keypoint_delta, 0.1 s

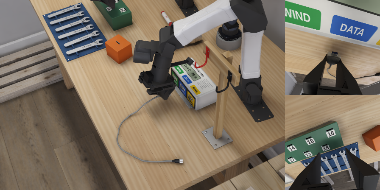R -193 947 1368, -4 100 -6, 30 -4 -95, 75. L 5 1028 915, -24 97 -10, 46 2 -89, 31. Camera 1068, -5 75 66, 100 7 0

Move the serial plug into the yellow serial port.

L522500490498501511507501494
